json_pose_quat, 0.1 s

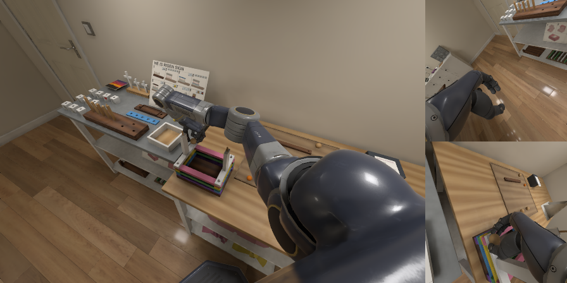R 579 -264 124, -6 19 -98, -42 -89 -14, 23, tips 16 28 124, 24 64 125, 6 68 126, -10 43 56, -22 42 51. L 386 410 251, 0 0 -100, -99 -17 0, 32, tips 15 -23 124, 23 -70 125, 7 -70 125, -10 -40 66, -22 -39 59. Base. Head -34 46. Camera 101 -45 651, 57 -39 -72, -56 -83 0
{"right": {"position": [0.579, -0.264, 0.124], "rotation": [0.084, -0.972, 0.213, 0.050], "gripper": 0.023, "thumb": [0.016, 0.028, 0.124], "index": [0.024, 0.064, 0.125], "middle": [0.006, 0.068, 0.126], "ring": [-0.010, 0.043, 0.056], "little": [-0.022, 0.042, 0.051]}, "left": {"position": [0.386, 0.410, 0.251], "rotation": [0.000, -0.765, 0.644, -0.001], "gripper": 0.032, "thumb": [0.015, -0.023, 0.124], "index": [0.023, -0.070, 0.125], "middle": [0.007, -0.070, 0.125], "ring": [-0.010, -0.040, 0.066], "little": [-0.022, -0.039, 0.059]}, "base": [0.000, 0.000, 0.000], "head": [-0.600, 0.804]}

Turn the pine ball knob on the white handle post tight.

{"right": {"position": [0.578, -0.263, 0.124], "rotation": [0.083, -0.975, 0.201, 0.052], "gripper": 0.027, "thumb": [0.016, 0.025, 0.124], "index": [0.024, 0.067, 0.125], "middle": [0.006, 0.069, 0.126], "little": [-0.021, 0.041, 0.051]}, "left": {"position": [0.386, 0.411, 0.250], "middle": [0.006, -0.071, 0.125], "little": [-0.021, -0.039, 0.058]}}
